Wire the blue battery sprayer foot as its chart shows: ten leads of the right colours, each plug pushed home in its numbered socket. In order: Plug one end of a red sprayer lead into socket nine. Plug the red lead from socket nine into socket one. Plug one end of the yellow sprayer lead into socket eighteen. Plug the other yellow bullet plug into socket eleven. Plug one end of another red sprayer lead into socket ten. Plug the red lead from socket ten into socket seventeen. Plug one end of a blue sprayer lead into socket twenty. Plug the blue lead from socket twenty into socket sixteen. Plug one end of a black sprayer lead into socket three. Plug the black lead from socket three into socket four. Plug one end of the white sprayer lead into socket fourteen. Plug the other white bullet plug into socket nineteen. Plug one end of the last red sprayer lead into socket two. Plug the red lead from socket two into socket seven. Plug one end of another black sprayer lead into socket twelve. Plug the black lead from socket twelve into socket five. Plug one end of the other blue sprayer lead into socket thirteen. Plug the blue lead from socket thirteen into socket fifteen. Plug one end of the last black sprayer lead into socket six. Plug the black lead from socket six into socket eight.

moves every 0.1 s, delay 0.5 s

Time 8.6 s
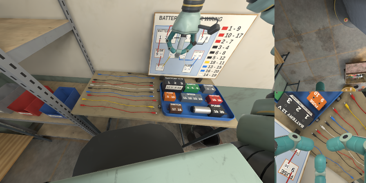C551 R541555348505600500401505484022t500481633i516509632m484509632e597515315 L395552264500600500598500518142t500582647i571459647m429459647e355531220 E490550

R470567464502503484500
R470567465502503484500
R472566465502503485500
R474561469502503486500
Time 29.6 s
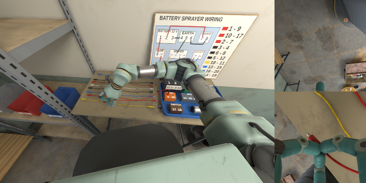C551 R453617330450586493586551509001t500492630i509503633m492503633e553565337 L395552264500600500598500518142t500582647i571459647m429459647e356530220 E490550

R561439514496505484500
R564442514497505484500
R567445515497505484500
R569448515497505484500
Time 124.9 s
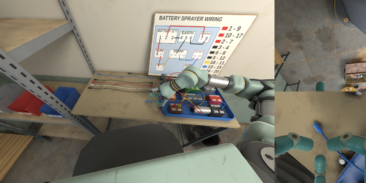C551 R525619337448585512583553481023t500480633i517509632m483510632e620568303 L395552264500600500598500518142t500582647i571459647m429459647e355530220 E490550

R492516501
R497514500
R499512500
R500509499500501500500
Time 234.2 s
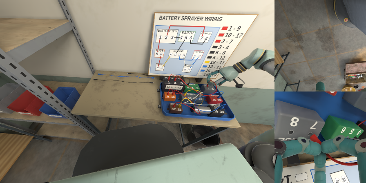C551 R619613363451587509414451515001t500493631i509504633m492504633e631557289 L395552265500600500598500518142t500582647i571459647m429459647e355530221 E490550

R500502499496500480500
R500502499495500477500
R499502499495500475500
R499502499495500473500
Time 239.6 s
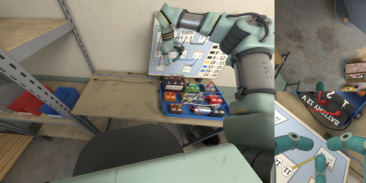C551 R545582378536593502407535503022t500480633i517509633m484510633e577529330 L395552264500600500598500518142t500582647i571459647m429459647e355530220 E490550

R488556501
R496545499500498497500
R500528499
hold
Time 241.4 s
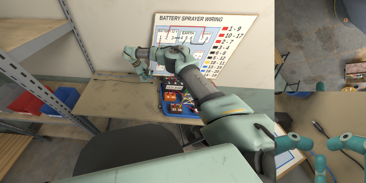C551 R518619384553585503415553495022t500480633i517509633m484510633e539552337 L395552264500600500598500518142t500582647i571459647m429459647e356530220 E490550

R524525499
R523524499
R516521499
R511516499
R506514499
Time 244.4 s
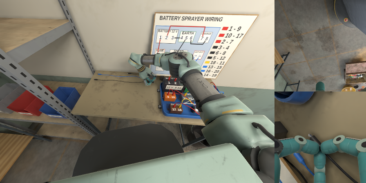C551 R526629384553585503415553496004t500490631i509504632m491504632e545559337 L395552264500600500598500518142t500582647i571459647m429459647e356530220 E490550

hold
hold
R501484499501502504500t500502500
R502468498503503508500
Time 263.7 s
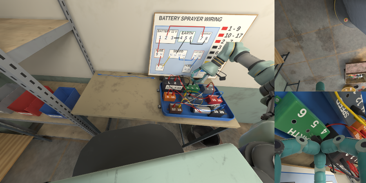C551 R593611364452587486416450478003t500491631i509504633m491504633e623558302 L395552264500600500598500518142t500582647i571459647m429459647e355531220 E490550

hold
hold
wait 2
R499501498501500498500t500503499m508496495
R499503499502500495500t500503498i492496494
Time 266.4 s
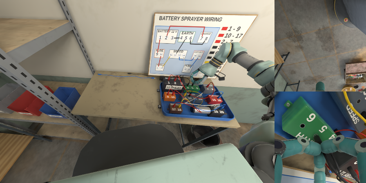C551 R595614365462592489411461476001t500493630i509504633m491504632e624558301 L395553265500600500598500518142t500582647i571459647m429459647e355531221 E490550

hold
hold
hold
hold
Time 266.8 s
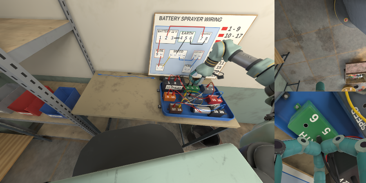C551 R595614365488599496404487474002t500493630i509504632m491503632e625556300 L395553265500600500598500518142t500582647i571459647m429459647e355531221 E490550

R503503499t500504497i489495493m511496493
R503504498t500508494i484492488m516493488
R503506498t500510493i482491485m518491485
R503507498
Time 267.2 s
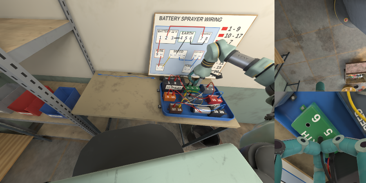C551 R595614365500600501404500474002t500492631i509504632m491503632e625556300 L395553265500600500598500518142t500582647i571459647m429459647e355531221 E490550

R503509499
R504510499
R504511499
R504510499
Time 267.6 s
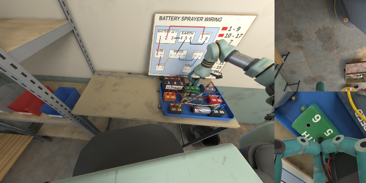C551 R596614365500600501404500474002t500492631i509504632m491503632e625556300 L395553265500600500598500518142t500582647i571459647m429459647e355531221 E490550

R503508499
hold
hold
R504508499
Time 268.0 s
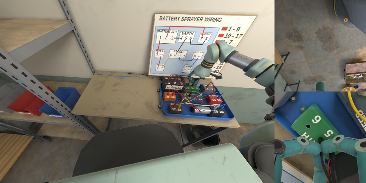C551 R596615365500600501404500474002t500492631i509504632m491503632e625556300 L395553265500600500598500518142t500582647i571459647m429459647e355531221 E490550

hold
hold
R502503499t500508494i484492487m517492487
R500499499t500501498i493497494m507497494
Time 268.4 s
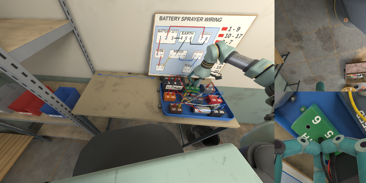C551 R596616365500600501404500474002t500492631i509504632m491503632e625556300 L395553265500600500598500518142t500582647i571459647m429459647e355531221 E490550

R500498499t500492502i504503499m497504499
R500497499t500489502i508506500m492506500
R500495499t500488503i509507501m491507501
R500491499500500500500t500494501
R503481500i502502501m497502501
R508468501
R515452503m501500500
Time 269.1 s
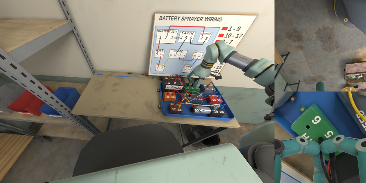C551 R595616365500600500403500474005t500489631i510504631m491504631e624556300 L395552265500600500598500518142t500582647i571459647m429459647e355531220 E490550

R517440503e498470501
R500434497501499500500e497469502
R477434489502497500500
R451443481503496499500
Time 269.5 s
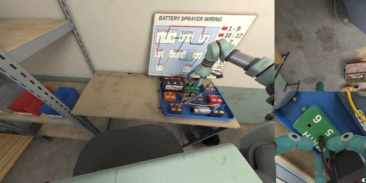C551 R596613365500600500403500474024t500481633i517510633m483510632e624555300 L395552264500600500598500518142t500582647i571459647m429459647e355531220 E490550

R434456476503496499500
R423473473503496499500
R418486473503496500500
R416495474503495500500
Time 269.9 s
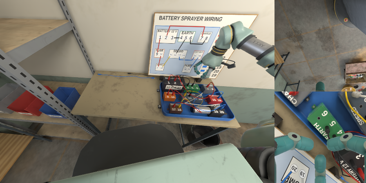C551 R600598366500600501403500474023t500480633i517510633m483510632e624548300 L395552264500600500598500518142t500582647i571459647m429459647e355531220 E490550

R415500477503495500500
R415506480503495500500
R415512484503496500500
R415520489503496500500
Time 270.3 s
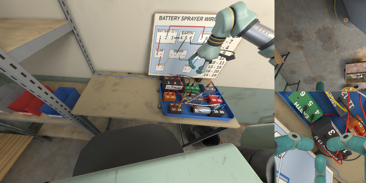C551 R579582359501600505405502469023t500481633i517510633m484510632e622541302 L395552264500600500598500518142t500582647i571459647m429459647e355530221 E490550

R416525495503496500500
R418529504503495500500
R422532513503496500500
R428535525503496500500
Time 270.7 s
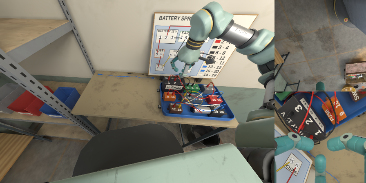C551 R552582352501600509407504464023t500481633i517510633m484510632e613541312 L395552264500600500598500518142t500582647i571459647m429459647e355530220 E490550

R435538537
R447538550
R459538562
R475536571
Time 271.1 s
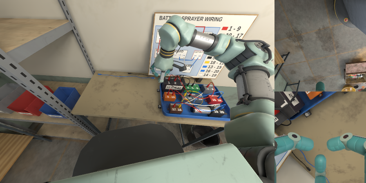C551 R526590351502599512408506461023t500481633i517510633m484510632e595545326 L395552264500600500598500518142t500582647i571459647m429459647e355530220 E490550

R487534576
R498531574
R505528568
R508524556
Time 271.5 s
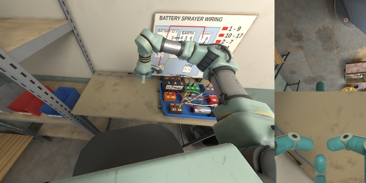C551 R506602363502599513410507458023t500481633i517510633m484510632e574551335 L395552264500600500598500518142t500582647i571459647m429459647e355531220 E490550

R509521542
R507513525
hold
R504501504
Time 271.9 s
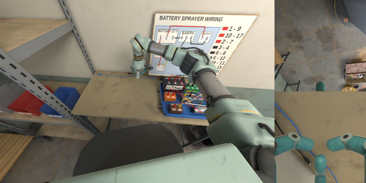C551 R500613386502599513409507458023t500481633i517510633m484510632e559557337 L395552264500600500598500518142t500582647i571459647m429459647e355530220 E490550

hold
hold
hold
R502508501500507501500
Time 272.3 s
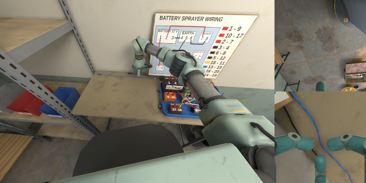C551 R502619399501599513409507458023t500481633i517510633m484510632e548560337 L395552264500600500598500518142t500582647i571459647m429459647e356530220 E490550

R502518502500514502500
R502526503500520503500
R502527503500521503500
R502523502500517503500
R501518501500511502500
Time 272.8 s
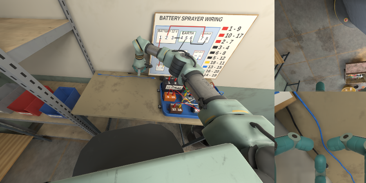C551 R502620400501599514410507458023t500481633i517510633m484510632e547560337 L395552264500600500598500518142t500582647i571459647m429459647e355530220 E490550

R501515499
R501512499
hold
R501504499
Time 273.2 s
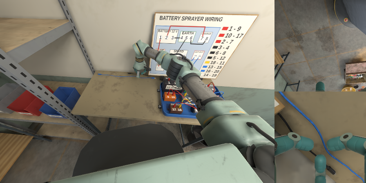C551 R502626401501599513404505474023t500481633i517510633m484510632e545564337 L395552264500600500598500518142t500582647i571459647m429459647e356530220 E490550

hold
Rt500504500i496498500m503498500
R502499498t500505500i496497500m504497500
Rt500505500
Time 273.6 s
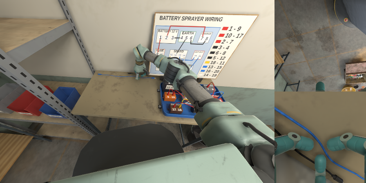C551 R502632401501599513401503483023t500481633i517510633m484510632e543568336 L395552264500600500598500518142t500582647i571459647m429459647e356530220 E490550

Rt500504500i496497500m504497500
Rt500504500i496498500m504498500
Rt500504500i496498500m504498500
Rt500505500i496498500m504498500
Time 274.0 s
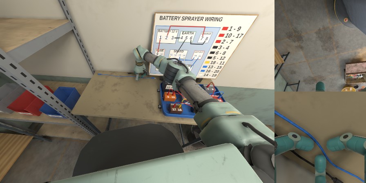C551 R502633402501599513401503483021t500481633i516510632m484510632e542569336 L395552264500600500598500518142t500582647i571459647m429459647e356530220 E490550

Rt500505500i496498500m504498500
Rt500505500i496498500m504498500
Rt500505500i496497500m505497500
Rt500506499i495497499
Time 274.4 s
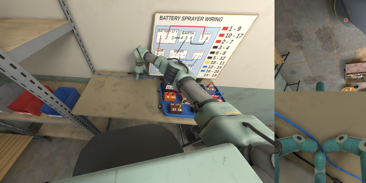C551 R502633401501599513401503483010t500487633i511506632m489506633e542569336 L395552264500600500598500518142t500582647i571459647m429459647e356530220 E490550

Rt500501499i495497499m506497499
Rt500505497i496497497m505497496
Rt500507495i493496494m508495494
Rm507496494
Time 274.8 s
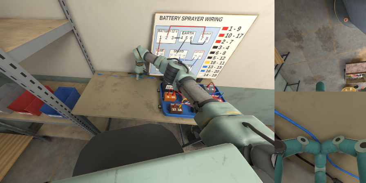C551 R502633401501599513401503483001t500492633i507504633m492504633e542569336 L395552264500600500598500518142t500582647i571459647m429459647e356530220 E490550

hold
hold
R500497494499498500500
R498493488498496500500
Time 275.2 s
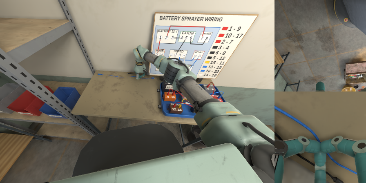C551 R502633402501599513401503483000t500492635i507504635m493504635e542568336 L395552264500600500598500518142t500582647i571459647m429459647e355530220 E490550

R492493478496492499500
R487494470495489499500
R482496461493486499500
R479498456492485500500
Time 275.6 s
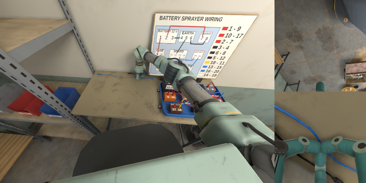C551 R502633402501599513401503483000t500493635i506504634m493504635e542568336 L395552264500600500598500518142t500582647i571459647m429459647e355530220 E490550

R480500459492486500500
R484503466493488501500
R490503478t500502496i498498496m503498495
R495502488t500494498i505502498m496502498
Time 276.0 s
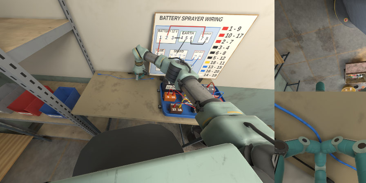C551 R500632397501599510403503477000t500493635i506504634m493504635e545568336 L395552264500600500598500518142t500582647i571459647m429459647e355530220 E490550

R499500495499499500500t500488498i510505498m491505498
Rt500488500i510506500m490506500
Rt500492500i507504501m493504500
hold
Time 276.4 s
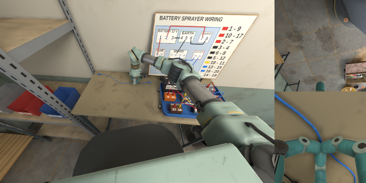C551 R494632384500600503408501462000t500493635i506504634m493504635e547568336 L395552264500600500598500518142t500582647i571459647m429459647e356530220 E490550

hold
hold
hold
hold
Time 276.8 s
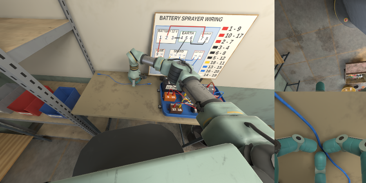C551 R492633381500600500409500459015t500484633i513508632m487508632e547569336 L395552264500600500598500518142t500582647i571459647m429459647e356530220 E490550

hold
hold
hold
R503499499
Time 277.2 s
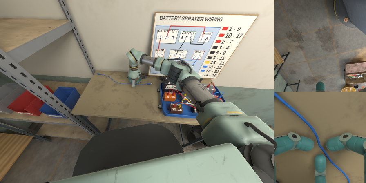C551 R492633381500600500409500459022t500480632i516509633m484509632e547569336 L395552264500600500598500518142t500582647i571459647m429459647e356530220 E490550

hold
hold
hold
hold
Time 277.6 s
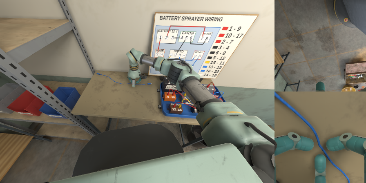C551 R492633381500600500409500459022t500480632i516509633m484509632e547569336 L395552264500600500598500518142t500582647i571459647m429459647e356530220 E490550

R504484498502502493500
R509470498504505485500
R521455499507509475500
R535451500510511469500
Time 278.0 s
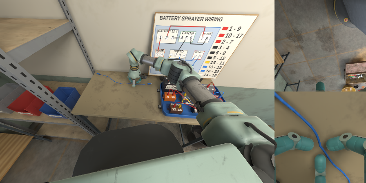C551 R493633381500600500409500459022t500480632i516509633m484509632e547569336 L395552264500600500598500518142t500582647i571459647m429459647e356530220 E490550

R547457500511512467500
R551469500512512468500
R541491500509509475500
R526509499506506484500e486498499
R512515499
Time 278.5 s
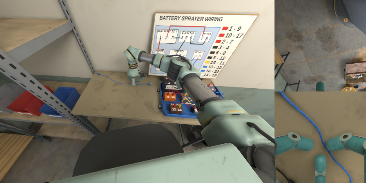C551 R495626381512599503408512463022t500480632i516509633m484509632e544562337 L395552264500600500598500518142t500582647i571459647m429459647e355530220 E490550

R504510499501501497500
R502503499
hold
hold
